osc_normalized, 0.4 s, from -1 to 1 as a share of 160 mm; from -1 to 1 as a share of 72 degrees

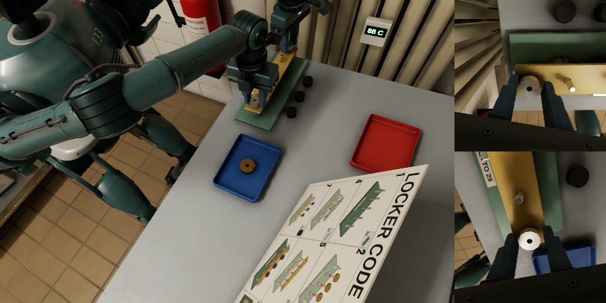R 426 172 80, 1 0 -100, 100 -3 1, 33. L 434 391 80, -1 0 -100, -28 -96 1, 30. Base. Camera 650 -254 655, -33 39 -86, 89 44 -14

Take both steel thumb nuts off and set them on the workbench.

[-0.001, -0.003, 0.000, 0.000, 0.001, 0.020, 1.00, -0.003, 0.001, 0.001, 0.001, -0.001, 0.021, 1.00, 0.000, 0.000, 0.000]
